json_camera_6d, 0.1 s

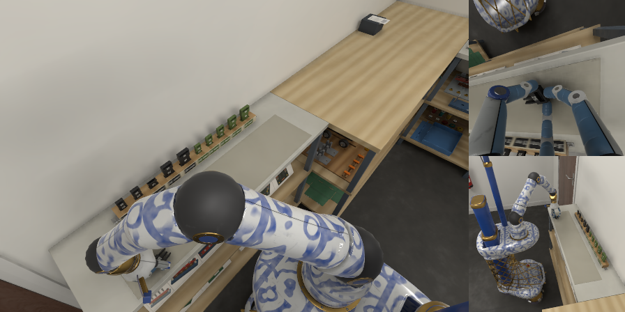R -235 324 749, 12 48 87, -99 5 11, 23, tips 0 -25 146, 2 1 143, -26 16 148. Base. Camera 793, -2 -64 -77
{"arm": {"position": [-0.235, 0.324, 0.749], "rotation": [-0.011, 0.876, -0.482, -0.992, 0.049, 0.113], "gripper": 0.023, "thumb": [0.000, -0.025, 0.146], "index": [0.002, 0.001, 0.143], "middle": [-0.026, 0.016, 0.148]}, "base": [0.000, 0.000, 0.000]}

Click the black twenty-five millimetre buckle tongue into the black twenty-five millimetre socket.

{"arm": {"position": [-0.237, 0.299, 0.743], "rotation": [-0.134, 0.852, -0.506, -0.991, -0.098, 0.096], "gripper": 0.021, "thumb": [0.000, -0.025, 0.147], "index": [0.002, 0.001, 0.143], "middle": [-0.025, 0.015, 0.148]}, "base": [0.000, 0.000, 0.000]}
